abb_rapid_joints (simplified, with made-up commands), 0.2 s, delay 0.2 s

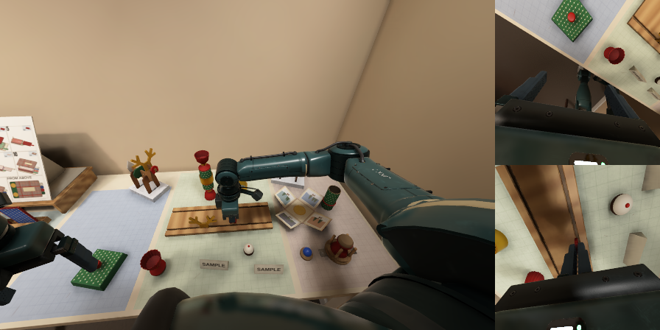R joints 71 34 -90 101 73 -83 -3, 432 -118 57, 0 0 -100, -95 32 0, 4. L joints 86 67 -78 130 -86 97 -116, 340 248 218, 0 0 -100, 0 -100 0, 110. Torso joints 421. Base. Head -24 39. Camera 108 -34 560, 71 -31 -63, -40 -92 0
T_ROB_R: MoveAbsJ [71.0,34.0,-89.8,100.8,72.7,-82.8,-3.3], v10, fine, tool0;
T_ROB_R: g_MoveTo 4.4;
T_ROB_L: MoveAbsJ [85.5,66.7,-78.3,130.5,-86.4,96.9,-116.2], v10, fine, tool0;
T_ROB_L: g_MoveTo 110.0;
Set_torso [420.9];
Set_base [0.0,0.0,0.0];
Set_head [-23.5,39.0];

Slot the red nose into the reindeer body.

T_ROB_R: MoveAbsJ [77.3,45.4,-87.8,104.9,80.0,-85.6,-22.4], v300, fine, tool0;
T_ROB_R: g_MoveTo 0.4;
Set_base [-0.1,0.0,0.0];
